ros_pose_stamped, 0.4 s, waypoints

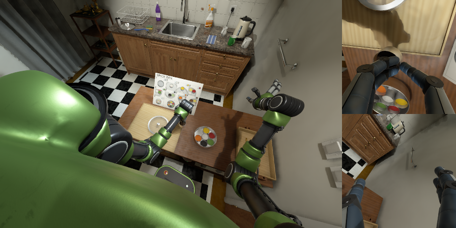R 718 -195 1251, 96 -3 -29, 24 -45 86, 126, tips 0 -75 146, 12 74 147, -12 74 147. L 525 157 909, -18 -1 -98, 98 13 -18, 0, tips 0 10 145, 12 -8 146, -12 -8 146. Base. Camera 94 33 1729, 45 25 -86, 49 -87 0
right_pose: {position: {x: 0.7185, y: -0.1952, z: 1.2506}, orientation: {x: 0.689, y: 0.412, z: 0.502, w: 0.322}}
right_gripper: {position: 0.1261}
right_thumb: {thumb_x: 0.0000, thumb_y: -0.0749, thumb_z: 0.1456}
right_index: {index_x: 0.0115, index_y: 0.0737, index_z: 0.1467}
right_middle: {middle_x: -0.0115, middle_y: 0.0737, middle_z: 0.1467}
left_pose: {position: {x: 0.5254, y: 0.1570, z: 0.9095}, orientation: {x: -0.657, y: -0.749, z: 0.063, w: 0.064}}
left_gripper: {position: 0.0002}
left_thumb: {thumb_x: 0.0000, thumb_y: 0.0096, thumb_z: 0.1446}
left_index: {index_x: 0.0115, index_y: -0.0077, index_z: 0.1458}
left_middle: {middle_x: -0.0115, middle_y: -0.0078, middle_z: 0.1458}
base: {forward: 0.0000, left: 0.0000, turn_left: 0.000}

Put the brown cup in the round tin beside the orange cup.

right_pose: {position: {x: 0.7186, y: -0.1960, z: 1.2504}, orientation: {x: 0.689, y: 0.412, z: 0.502, w: 0.322}}
right_thumb: {thumb_x: 0.0000, thumb_y: -0.0748, thumb_z: 0.1456}
right_index: {index_x: 0.0115, index_y: 0.0736, index_z: 0.1468}
right_middle: {middle_x: -0.0115, middle_y: 0.0736, middle_z: 0.1468}
left_pose: {position: {x: 0.5527, y: 0.0015, z: 0.8969}, orientation: {x: -0.768, y: -0.633, z: 0.060, w: 0.077}}
left_gripper: {position: 0.0000}
left_thumb: {thumb_x: 0.0000, thumb_y: -0.0009, thumb_z: 0.1403}
left_index: {index_x: 0.0115, index_y: 0.0020, index_z: 0.1417}
left_middle: {middle_x: -0.0115, middle_y: 0.0016, middle_z: 0.1418}
base: {forward: 0.0001, left: 0.0000, turn_left: 0.000}
